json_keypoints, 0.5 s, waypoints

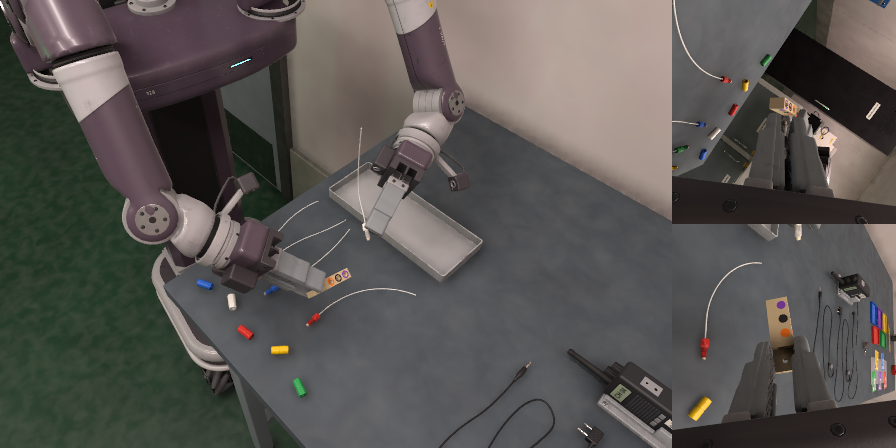R 579 -55 126, 51 65 -57, 51 31 80, 19. L 555 73 138, 41 -83 -37, 45 -17 88, 8. Camera 930 -256 720, -53 37 -76, 56 83 1
{"right": {"points": [518.3, -132.8, 194.4, 569.3, -61.2, 110.4, 589.1, -49.2, 141.6]}, "left": {"points": [506.1, 172.9, 181.9, 561.8, 70.5, 149.9, 549.2, 75.2, 125.3]}}

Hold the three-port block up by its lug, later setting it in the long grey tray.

{"right": {"points": [455.0, -117.7, 218.8, 522.9, -47.5, 148.4, 522.0, -34.3, 163.6]}, "left": {"points": [453.6, 165.9, 206.0, 527.8, 78.2, 169.8, 511.1, 68.2, 165.4]}}
